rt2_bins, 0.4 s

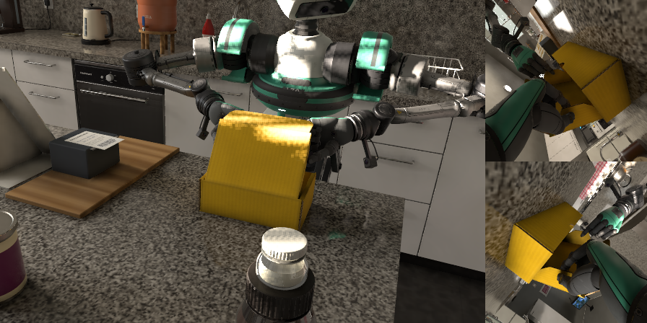R 510 -53 119, 98 17 -14, -19 97 -17, 0, tips 19 40 123, 21 53 125, 7 45 63, -10 42 56, -22 41 51. L 504 132 124, 98 -13 -13, 15 97 18, 0, tips 17 -39 123, 19 -53 125, 6 -45 63, -10 -43 56, -22 -42 51. Base. Camera 1342 289 474, -86 -31 -40, -36 93 5

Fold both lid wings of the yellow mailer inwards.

0 127 128 126 126 127 128 255 128 128 128 128 128 128 128 128 128 128 128 128 128 128 128 127 128 127 129 128 128 255 129 125 126 129 131 126 128 128 128 128 128 128 128 128 128 128 128 128
